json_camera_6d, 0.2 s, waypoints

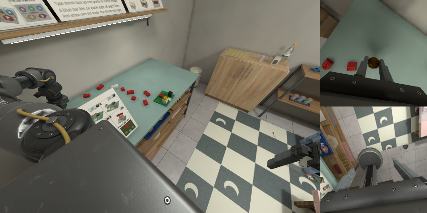R 325 170 238, -1 67 74, 77 48 -43, 110. L -661 38 718, -35 64 69, 22 -66 72, 30. Base. Head 40 47. Camera 638, 1 -67 -74
{"right": {"position": [0.325, 0.170, 0.238], "rotation": [0.642, -0.562, 0.522, 0.766, 0.479, -0.428], "gripper": 0.110}, "left": {"position": [-0.661, 0.038, 0.718], "rotation": [-0.911, -0.403, -0.088, 0.221, -0.656, 0.721], "gripper": 0.030}, "base": [0.000, 0.000, 0.000], "head": [0.698, 0.819]}

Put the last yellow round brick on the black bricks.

{"right": {"position": [0.326, 0.169, 0.237], "rotation": [0.642, -0.560, 0.524, 0.766, 0.482, -0.425], "gripper": 0.110}, "left": {"position": [-0.551, -0.009, 0.762], "rotation": [-0.810, -0.558, 0.179, 0.533, -0.575, 0.621], "gripper": 0.000}, "base": [0.000, 0.000, -0.001], "head": [0.697, 0.819]}
